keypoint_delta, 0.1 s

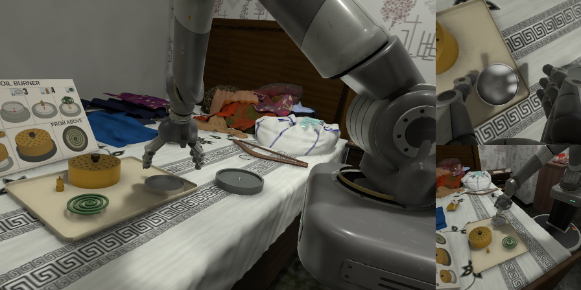R -105 323 889, -12 88 45, 91 -8 40, 135, tips 0 -80 176, 30 78 178, 0 78 178, -30 78 178. Base. Camera 413, 3 28 96, 99 -12 0

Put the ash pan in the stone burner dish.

R479505491504499522525497489t500500500m500500500r500499500 B500500500
